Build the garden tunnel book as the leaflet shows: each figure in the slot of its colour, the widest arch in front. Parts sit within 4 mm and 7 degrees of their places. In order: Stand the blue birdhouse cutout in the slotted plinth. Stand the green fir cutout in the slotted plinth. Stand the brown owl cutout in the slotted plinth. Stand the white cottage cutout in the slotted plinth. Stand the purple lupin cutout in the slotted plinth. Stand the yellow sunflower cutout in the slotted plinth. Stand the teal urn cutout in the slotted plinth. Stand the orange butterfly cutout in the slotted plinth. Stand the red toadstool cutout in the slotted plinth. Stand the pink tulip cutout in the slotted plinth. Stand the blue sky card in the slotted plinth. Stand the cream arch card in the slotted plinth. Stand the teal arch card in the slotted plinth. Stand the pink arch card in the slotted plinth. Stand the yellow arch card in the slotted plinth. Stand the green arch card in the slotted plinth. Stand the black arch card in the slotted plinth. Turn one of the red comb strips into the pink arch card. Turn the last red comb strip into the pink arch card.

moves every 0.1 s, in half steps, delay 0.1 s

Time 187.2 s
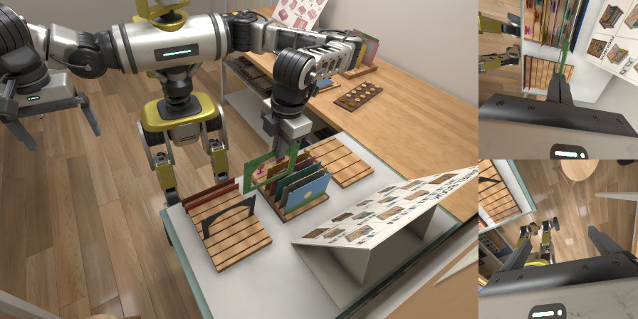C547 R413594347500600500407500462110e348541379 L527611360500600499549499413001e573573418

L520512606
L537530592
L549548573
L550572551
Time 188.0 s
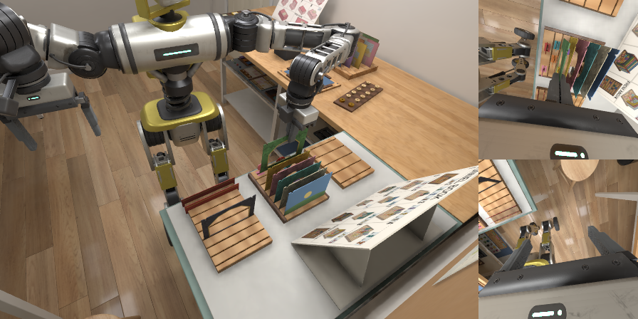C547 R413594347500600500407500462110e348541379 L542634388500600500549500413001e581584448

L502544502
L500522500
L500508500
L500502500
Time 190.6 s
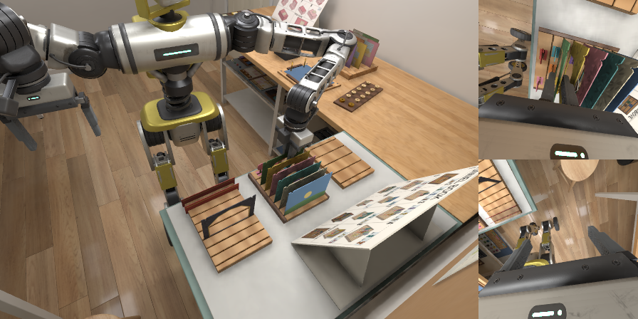C547 R413594347500600500407500462110e348541379 L543648388500600500549500413013e581586449

L500456500
L500440498
L488440487
L470454465
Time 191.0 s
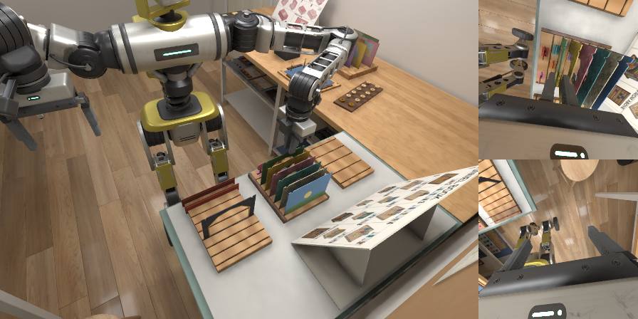C547 R413594347500600500407500462110e348541379 L542636387500600500549500413013e581583447

L452474445
L440490428
L433498421
L430500419e460502394
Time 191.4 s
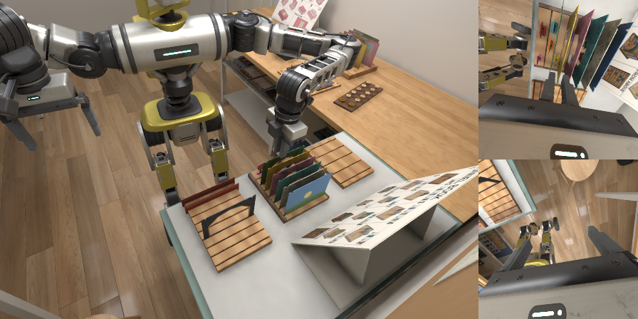C547 R413594347500600500407500462110e348541379 L531633375500600500549500413013e579584433

L431500421e455496402
L433500421
L432500419
L430500419
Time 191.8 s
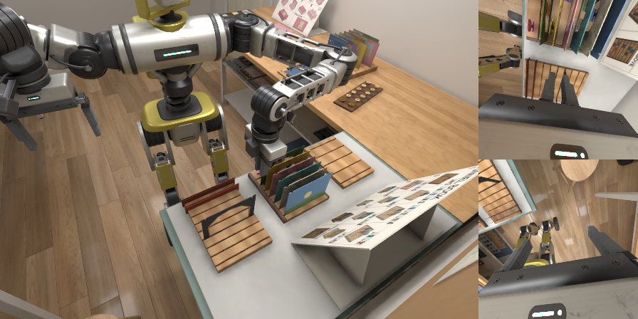C547 R413594347500600500407500462110e348541379 L517633358500600500549500413013e569584411

L433504423
L440512430
L454522447
L475528471
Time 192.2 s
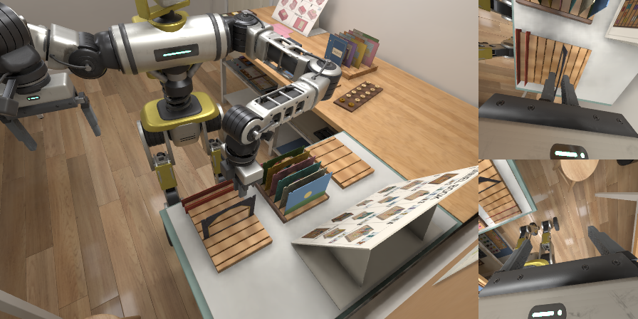C547 R413594347500600500407500462110e348541379 L503634343500600500549500413013e554584395

L493522489
L500512498
L500506500
hold
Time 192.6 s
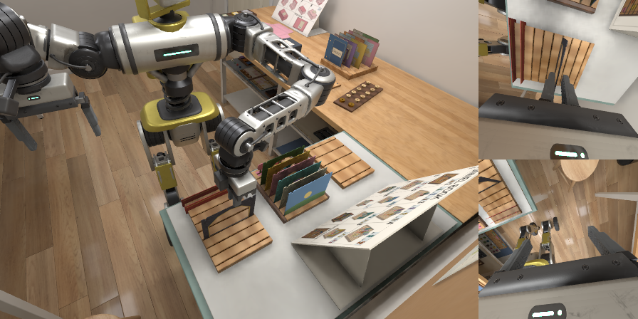C547 R413594347500600500407500462110e348541379 L501638340500600500549500413013e550587393

hold
hold
L502508500
L502520500
L500534500
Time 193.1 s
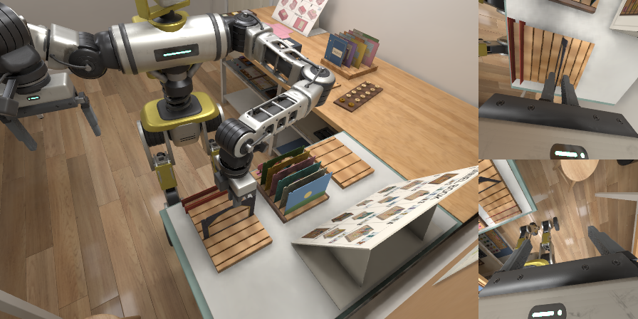C547 R413594347500600500407500462110e348541379 L501640340500600500549500413013e550587393

L500540500
L500534500e498508500
L500522502
L500510500
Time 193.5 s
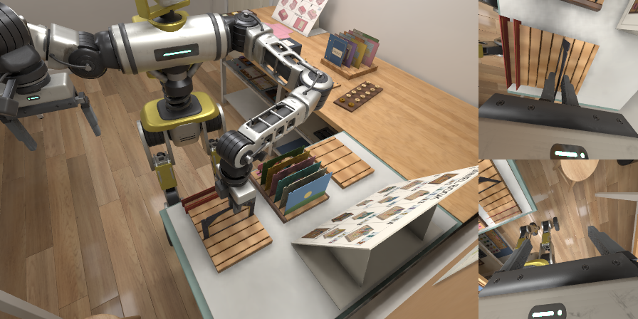C547 R413594347500600500407500462110e348540379 L501647340500600500549500413013e550590393

hold
hold
L500500500500500500486
hold
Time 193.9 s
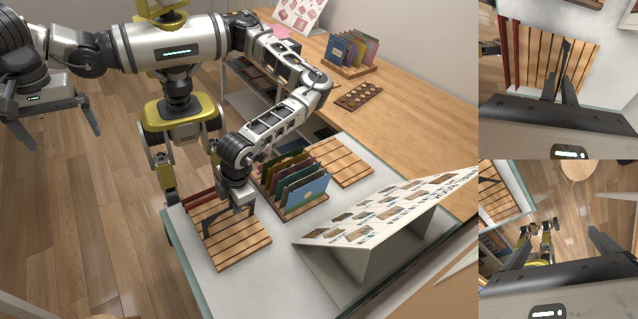C547 R413594347500600500407500462110e348541379 L501648340500600500549500413013e550590393

hold
hold
L500498500
L500482500
L500462500
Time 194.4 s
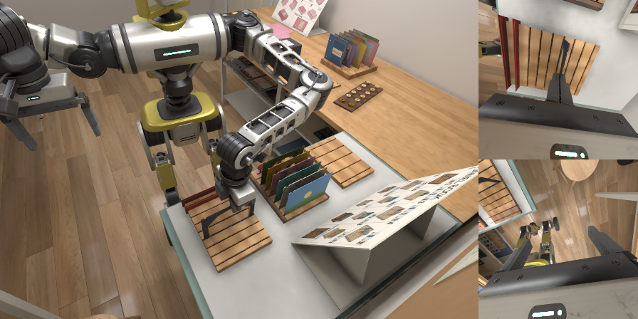C547 R413594347500600500407500462110e348541379 L501647340500600500549500413001e550590393

L504432502
L509408505
L519396512
L533400520
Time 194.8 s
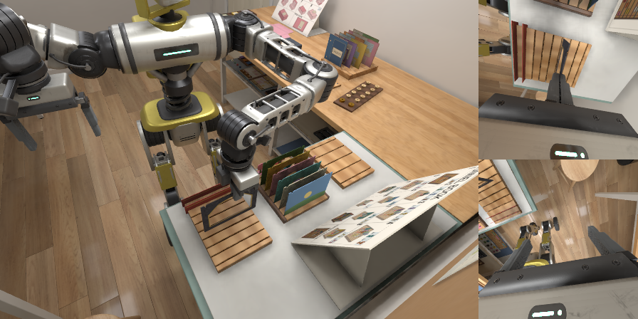C547 R413594347500600500407500462110e348541379 L502632341500600500549500413001e551584393

L548412535
L560428550e550458547
L558450570e560458564
L548470589e561472574
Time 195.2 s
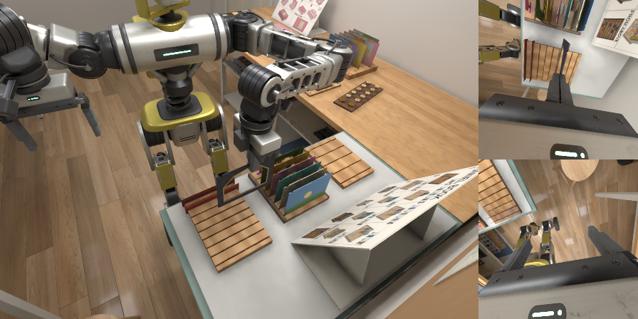C547 R413594347500600500407500462110e348541379 L514613352500600499549499413001e563573404

L540488602e560490582
L534498607e554504584
L534504607e548508589
L538512604e543512596
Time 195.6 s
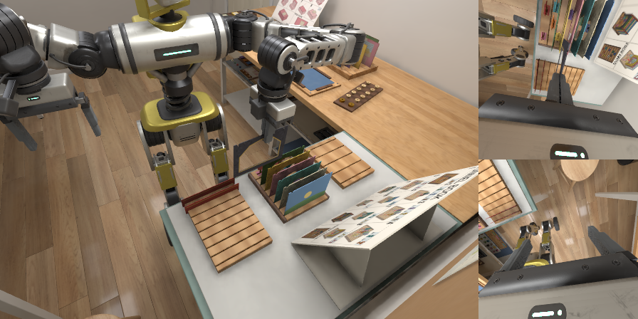C547 R413594347500600500407500462110e348541379 L523612374500600499549499413001e575572422

L549528591e538518604
L557546576e531524609
Re498502500 L557568556e519528600
L551584539
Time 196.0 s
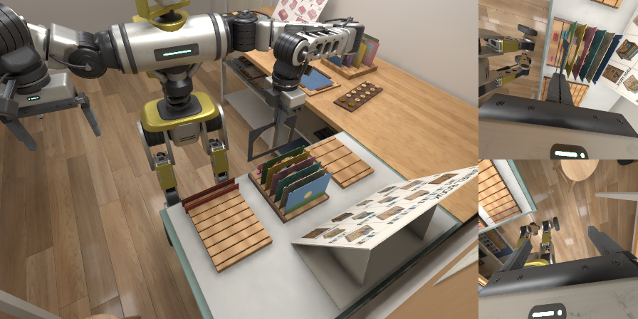C547 R413594347500600500407500462110e348541379 L534621390500600499549499413001e581577444

L537596522
L521594512
L509572505
L502546502
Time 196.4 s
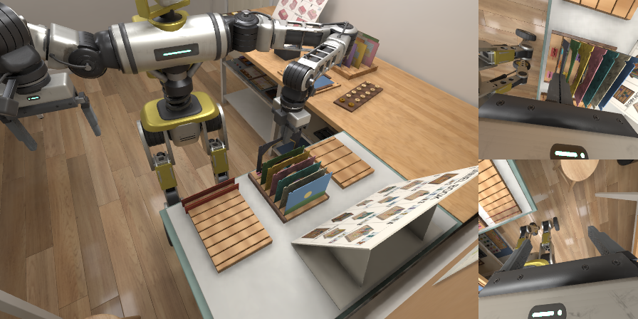C547 R413594347500600500407500462110e348541379 L539638394500600500549500413001e582582452

L502524500
L500510498
hold
hold
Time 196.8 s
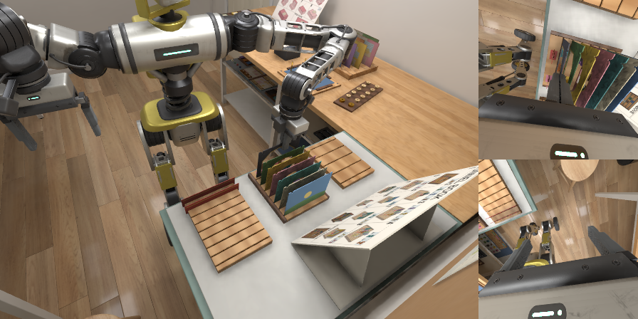C547 R413594347500600500407500462110e348541379 L539643394500600500549500413001e581584452

hold
L500502500
L500504500
L500508500
L500510500
L500510500
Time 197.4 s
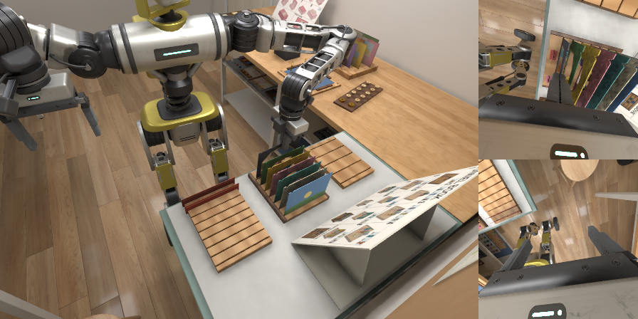C547 R413594347500600500407500462110e348541379 L539644394500600500549500413001e581584452

L500510500
L500510500
L500512500
L500512500
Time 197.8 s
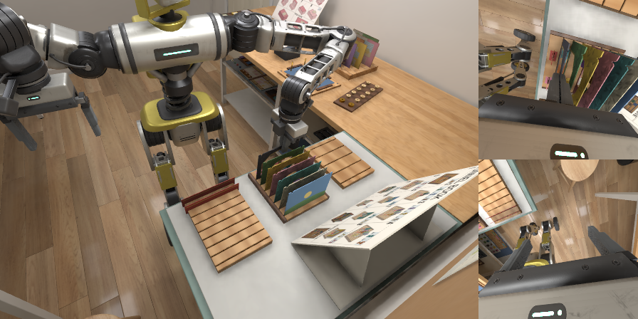C547 R413594347500600500407500462110e348541379 L539646394500600500549500413001e581585452

L500510500
L500506500
L500504500
hold
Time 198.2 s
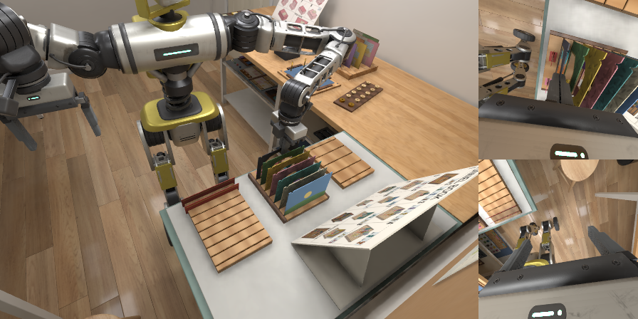C547 R413594347500600500407500462110e348541379 L539648394500600500549500413001e581586452

hold
L500500500
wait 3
L500500500500500500513
hold
hold
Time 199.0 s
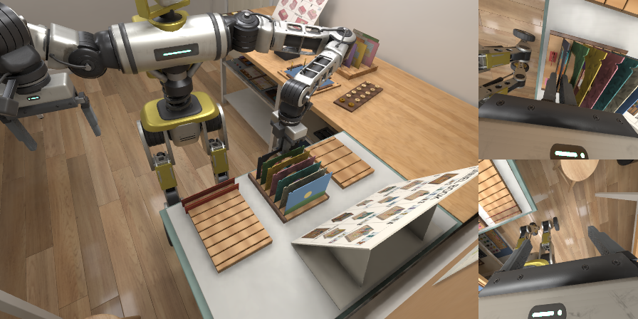C547 R413594347500600500407500462110e348541379 L539648394500600500549500413014e581586452

hold
L500494500
L500480500
L500464500
L500452500
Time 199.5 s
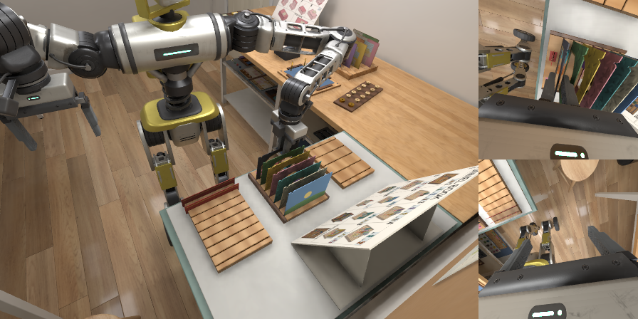C547 R413594347500600500407500462110e348541379 L539646394500600500549500413013e581585452

L491454495
L470470483
L446488468
L429504456
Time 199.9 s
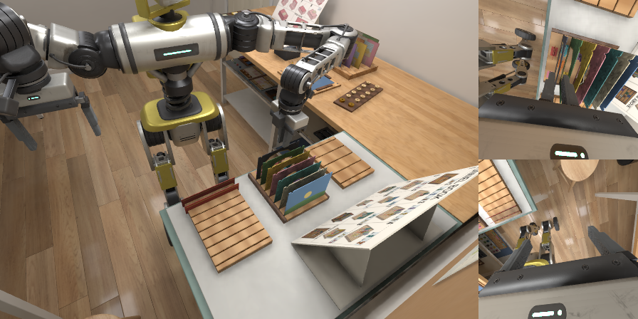C547 R413594347500600500407500462110e348541379 L535637391500600500549500413013e581584444

L416514449
L410518448e465512385
L410520448e455512390
L412522448
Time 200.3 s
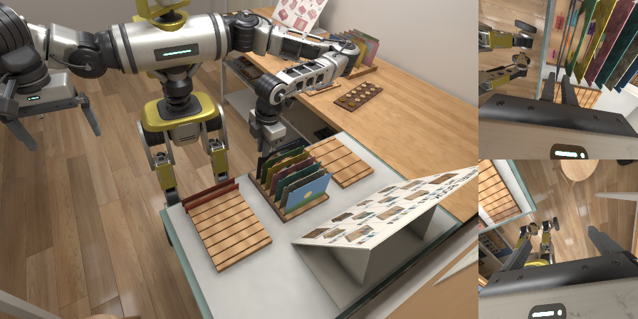C547 R413594347500600500407500462110e348541379 L517640381501600500549500413013e574587420

L414528449
L416534451
L420544455
L435556461
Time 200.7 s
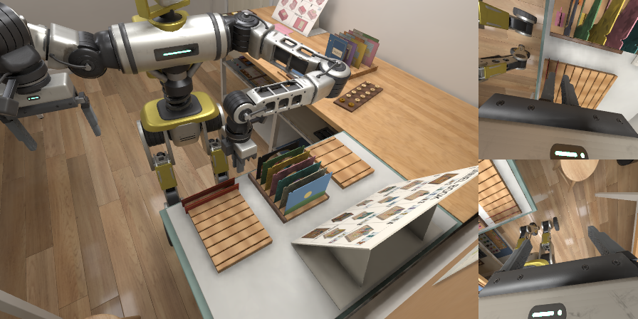C547 R413594347500600500407500462110e348541379 L501645371500600500550500413013e564591406

L455560473
L476548487
L492532497
L500516500
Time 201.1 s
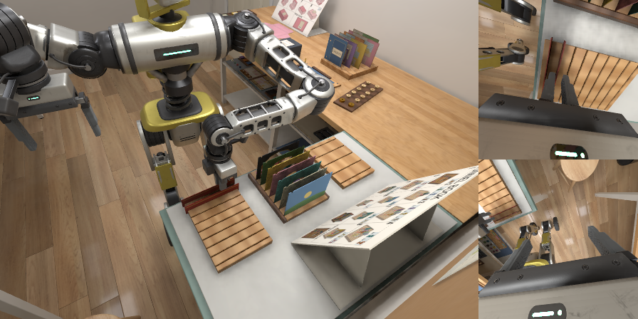C547 R413594347500600500407500462110e348541379 L490657365500600500550500413013e554598398

L502506500
hold
hold
L487502493
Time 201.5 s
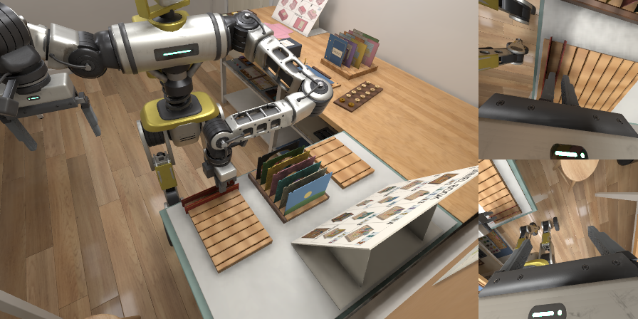C547 R413594347500600500407500462110e348541379 L490659365500600500549500413013e554599399

L476508485
L472514483
L474520485
L485524492
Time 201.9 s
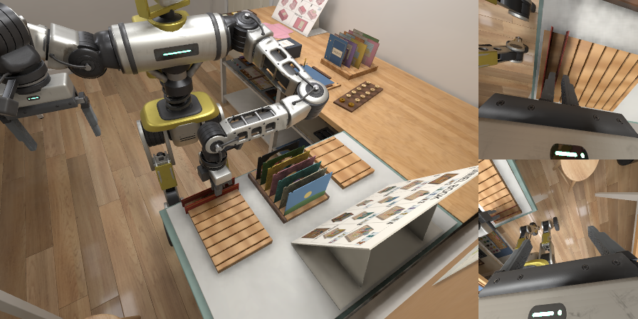C547 R413594347500600500407500462110e348541379 L486661362500600500549500413013e549601395

L496526496
L500518500
hold
hold
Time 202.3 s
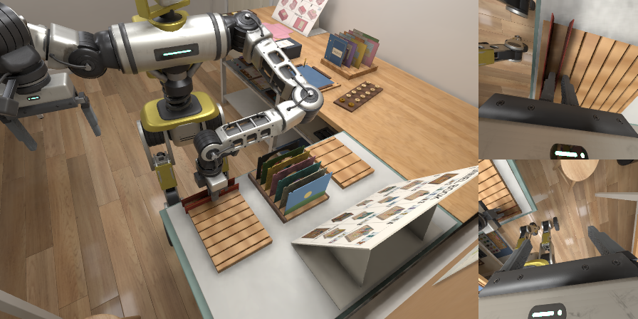C547 R413594347500600500407500462110e348541379 L484665362500600500549500413013e548603395

L500500500500500500486
hold
hold
hold
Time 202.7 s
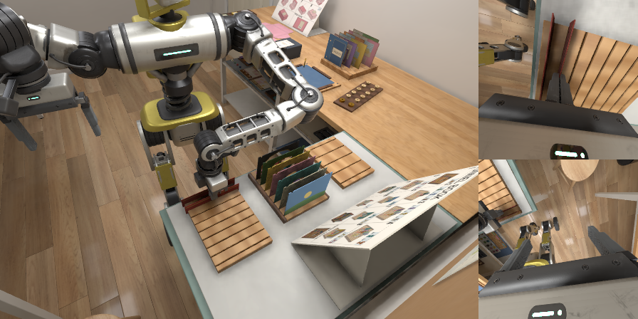C547 R413594347500600500407500462110e348541379 L484665362500600500549500413001e548603395

L500496500
L500482500
L502462500e506478495
L506432501500496500500e513460494
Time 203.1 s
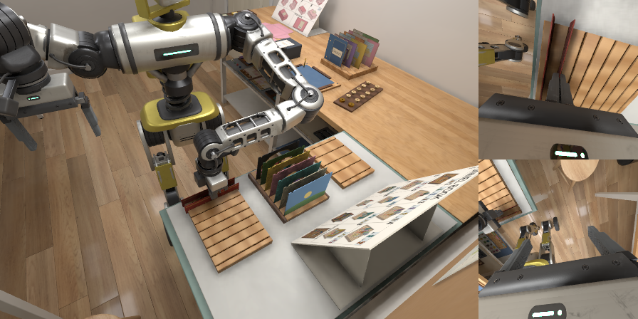C547 R413594347500600500407500462110e348541379 L484664362500600500549500413001e548602395

L514408502500490500500
L531400509500480500500
L548406515500472500500
L558426518500466500500
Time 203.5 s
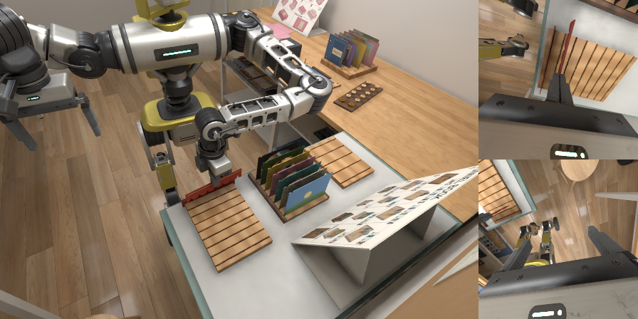C547 R413594347500600500407500462110e348541379 L489644363500600500558500419001e555591397

L564448517502462500500
L567466519502460500500
L567476519500462500500
L565484519500462500500
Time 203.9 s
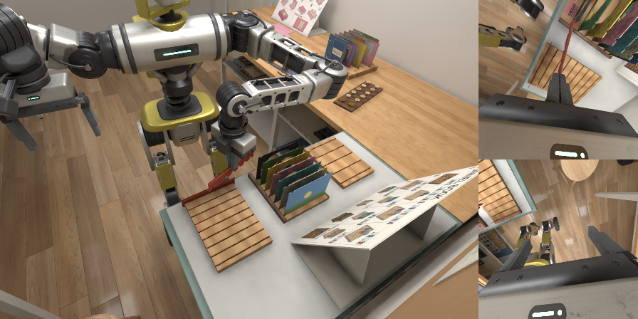C547 R413594347500600500407500462110e348541379 L501634366500600500576500435001e562588404

L565490519500460500500
L567494519502460500500
L567494519502462500500e532486555
L567494519500462500500
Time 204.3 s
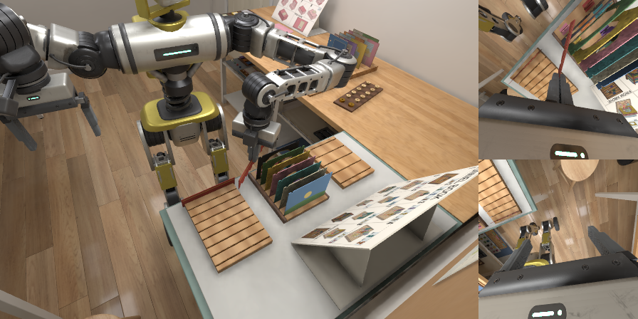C547 R413594347500600500407500462110e348541379 L515631370500600500592500460001e571586416

L565494519500462498500
L565494519500462500500
L567494519500460500500
L567494519500460500500
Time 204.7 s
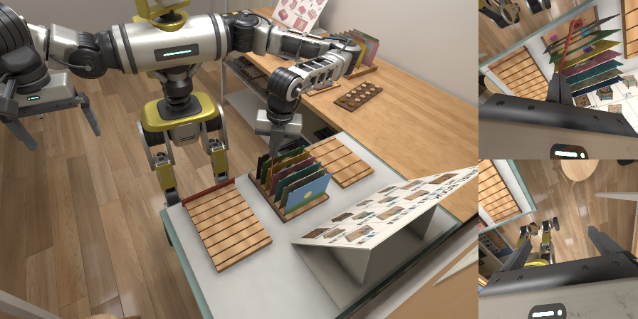C547 R413594347500600500407500462110e348541379 L531630375499600500600501491001e578584431

L567496519502462498500
L565496519502462500500
L565496519500460500500
L567498519500460500500
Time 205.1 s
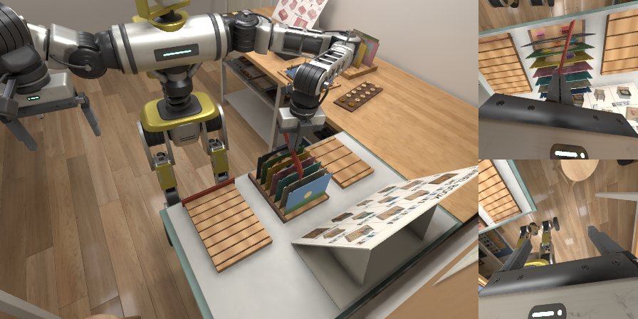C547 R413594347500600500407500462110e348541379 L545629379499600500598500521001e581583443

L565500519500462498500
L558504516500468498500
L548510513500474500500
L527520507500484500500
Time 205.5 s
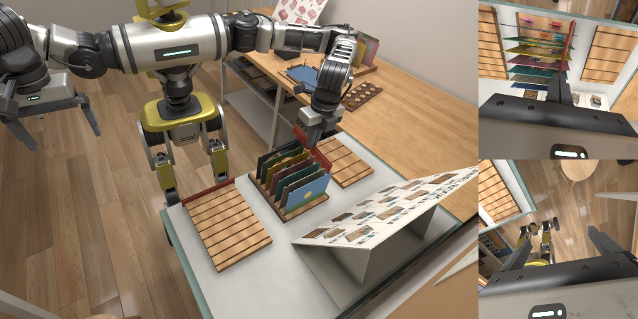C547 R413594347500600500407500462110e348541379 L557629382500600500590500543001e581583450

L508526503
L498520500
L498510500
hold
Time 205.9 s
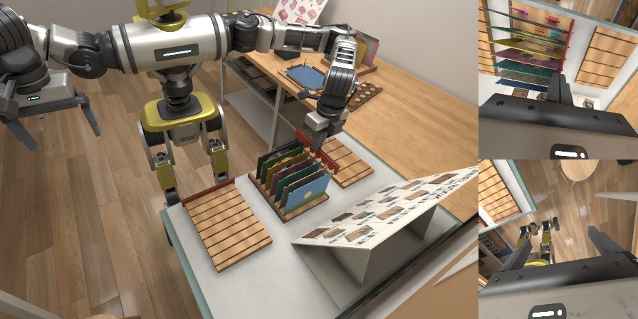C547 R413594347500600500407500462110e348541379 L561633383500600500587500550001e581584452

hold
hold
L500502500
L500506500
L500508500
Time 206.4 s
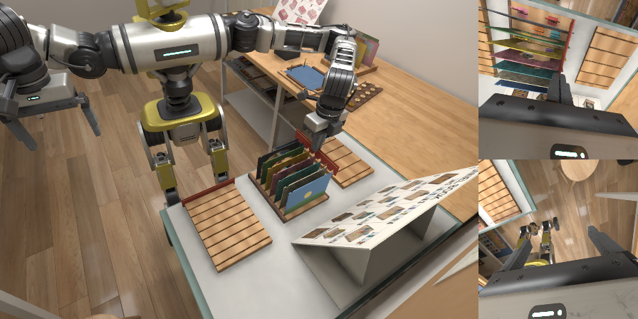C547 R413594347500600500407500462110e348541379 L561634383500600500587500549001e581584452

L500510500
L500510500
L500510500
L500510500
